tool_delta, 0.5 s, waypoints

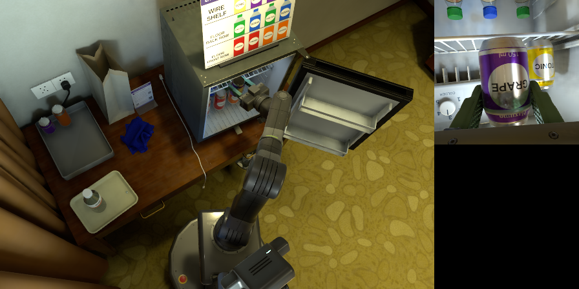R 183 1211 757, -61 29 74, -77 0 -64, 52. Base. Camera 2343, 8 92 38, 100 -9 0

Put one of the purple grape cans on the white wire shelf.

R479488580501500499494
